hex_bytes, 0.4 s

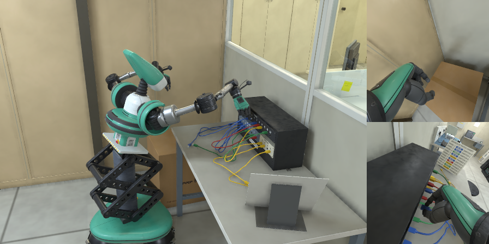R 392 822 1904, 32 95 8, 22 1 -98, 1, tips 14 36 124, 16 59 125, 6 45 63, -10 43 55, -22 42 50. L -109 814 2420, 21 98 -7, -31 0 -95, 14, tips 15 -27 124, 15 -68 126, 6 -43 74, -10 -40 66, -21 -39 59. Base. Camera 1776, 0 41 91, 100 0 0

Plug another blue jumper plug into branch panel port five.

8537EA8238017EB89BFFF81585B7C08147C07D9800800800800800800800800800800800800800800800DB0800800800800800800800800800800800800800800800800800800
